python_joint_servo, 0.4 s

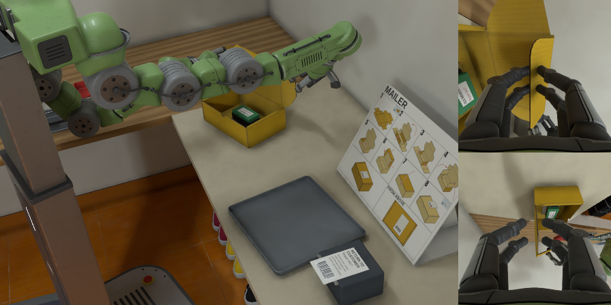R joints 10 66 8 23 91 -136 -136, 685 -150 207, -8 64 -76, -100 -9 2, 24, tips 19 -20 147, 18 20 147, -18 20 147, -18 -20 147. L joints -26 -23 40 101 -21 -62 -129, 598 84 216, 96 8 -27, 27 2 96, 5, tips 19 10 147, 18 -10 146, -18 -10 147, -18 10 147. Torso joints 691. Base. Camera -310 -1411 1134, 40 70 -59, 83 -55 -10
right.servo_j([0.179, 1.158, 0.140, 0.398, 1.583, -2.365, -2.372])
right.gripper.move(0.024)
right.move_thumb(0.019, -0.020, 0.147)
right.move_index(0.018, 0.020, 0.147)
right.move_middle(-0.018, 0.020, 0.147)
right.move_ring(-0.018, -0.020, 0.147)
left.servo_j([-0.449, -0.396, 0.695, 1.767, -0.365, -1.079, -2.257])
left.gripper.move(0.005)
left.move_thumb(0.019, 0.010, 0.147)
left.move_index(0.018, -0.010, 0.146)
left.move_middle(-0.018, -0.010, 0.147)
left.move_ring(-0.018, 0.010, 0.147)
torso.move(0.691)
base.move(0.000, 0.000, 0.000)

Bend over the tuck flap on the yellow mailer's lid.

right.servo_j([0.179, 1.163, 0.134, 0.396, 1.580, -2.362, -2.375])
right.move_thumb(0.019, -0.021, 0.147)
right.move_index(0.018, 0.021, 0.146)
left.servo_j([-0.445, -0.388, 0.644, 1.728, -0.424, -1.002, -2.220])
left.gripper.move(0.032)
left.move_thumb(0.019, 0.025, 0.146)
left.move_index(0.018, -0.024, 0.146)
left.move_middle(-0.018, -0.022, 0.146)
left.move_ring(-0.018, 0.024, 0.146)
